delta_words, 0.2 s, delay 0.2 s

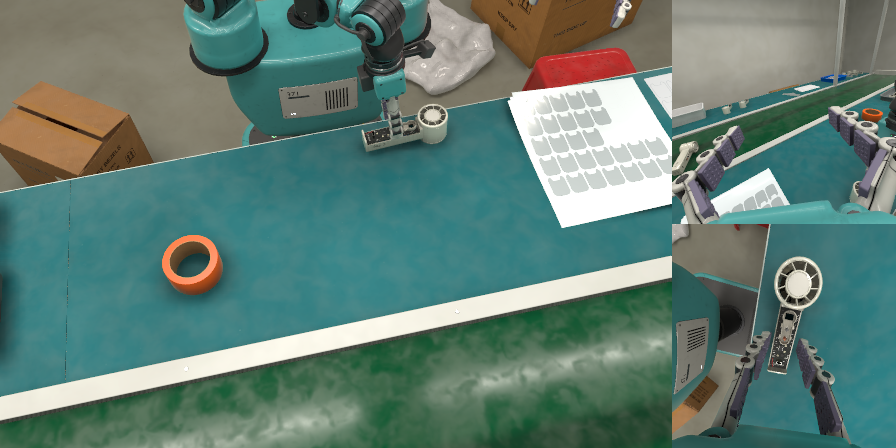R 71 900 761, 12 99 3, 21 0 -98, 40. L 343 648 756, -33 7 -94, -94 -11 32, 116. Camera 1714, -4 86 51, 100 4 0

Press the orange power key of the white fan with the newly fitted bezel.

R right 1 up 2 tipaway 4 tipright 17 open 22 L right 0 tipaway 0
